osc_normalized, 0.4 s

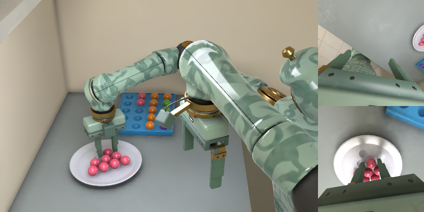R 502 -485 33, 0 -1 -100, -100 -9 0, 36. L 407 -66 282, 0 0 -100, 0 -100 0, 110. Base. Camera 704 502 813, -30 -79 -53, -93 36 -1

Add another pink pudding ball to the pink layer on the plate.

[-0.023, -0.030, 0.143, 0.000, 0.000, 0.000, 0.34, 0.000, 0.000, 0.000, 0.000, 0.000, 0.000, -1.00, 0.000, 0.000, 0.000]
